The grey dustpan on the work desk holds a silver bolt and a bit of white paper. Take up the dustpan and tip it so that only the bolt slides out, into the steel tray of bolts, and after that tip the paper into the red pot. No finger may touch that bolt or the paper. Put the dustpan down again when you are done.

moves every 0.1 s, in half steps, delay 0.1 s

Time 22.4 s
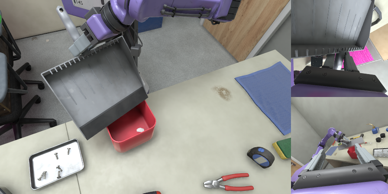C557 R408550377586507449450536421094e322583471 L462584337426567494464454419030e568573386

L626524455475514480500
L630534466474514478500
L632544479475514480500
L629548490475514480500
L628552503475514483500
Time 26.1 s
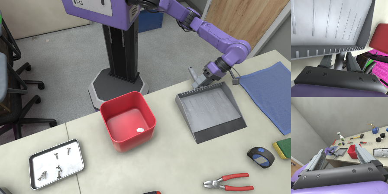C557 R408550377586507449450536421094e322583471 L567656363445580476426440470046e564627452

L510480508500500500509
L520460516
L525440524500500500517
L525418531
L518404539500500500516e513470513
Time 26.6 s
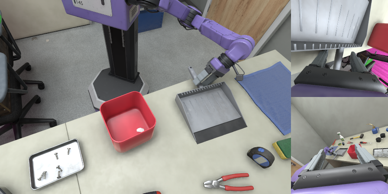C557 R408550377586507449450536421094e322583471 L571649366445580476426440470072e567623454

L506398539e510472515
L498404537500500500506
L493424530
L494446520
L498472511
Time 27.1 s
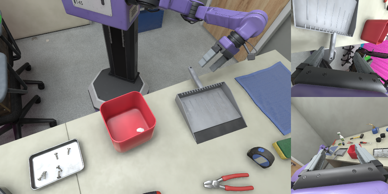C557 R408550378586507449450536421094e322583471 L572629374445580476426440469094e568617457

hold
L498498501
hold
hold
L500500500
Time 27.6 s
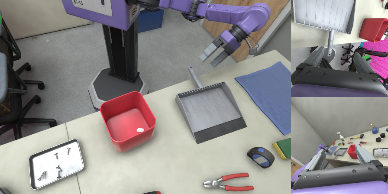C557 R408550377586507449450536421094e322583471 L571627375445580476426440470094e568617457

hold
hold
hold
hold
hold
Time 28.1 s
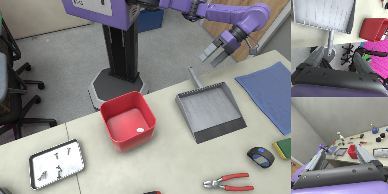C557 R408550377586507449450536421094e322583471 L571627375445580476426440470094e569616457

done
